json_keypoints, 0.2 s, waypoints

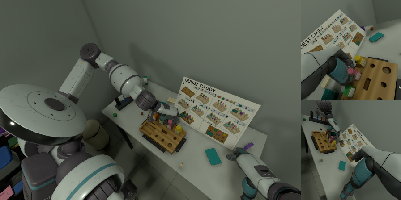R 453 -566 1065, 0 1 -100, 83 56 0, 119, tips 21 -14 152, 30 130 154, 6 130 155. L 588 -183 903, 1 1 -100, -77 64 0, 17, tips 22 -39 153, 33 -76 154, 8 -77 154. Camera 221 -454 1634, 45 50 -74, 63 -76 -13
{"right": {"points": [453.4, -566.6, 1184.6, 395.4, -604.3, 1064.4, 510.9, -527.0, 1064.7], "thumb": [21.3, -13.6, 151.9], "index": [29.9, 129.6, 153.6], "middle": [5.8, 130.3, 154.5]}, "left": {"points": [587.0, -185.0, 1022.7, 573.9, -171.5, 902.7, 602.4, -195.5, 902.7], "thumb": [22.1, -39.0, 152.5], "index": [33.4, -76.4, 154.3], "middle": [8.0, -77.1, 154.1]}}

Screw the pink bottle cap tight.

{"right": {"points": [453.8, -566.5, 1184.3, 395.6, -604.5, 1064.3, 511.1, -527.1, 1064.3], "thumb": [21.2, -13.5, 151.9], "index": [30.0, 129.5, 153.6]}, "left": {"points": [589.7, -181.8, 1021.7, 583.6, -172.3, 901.7, 595.4, -191.9, 901.7], "thumb": [23.0, -57.8, 146.5], "index": [31.8, -66.7, 151.2], "middle": [7.9, -68.8, 150.9]}}
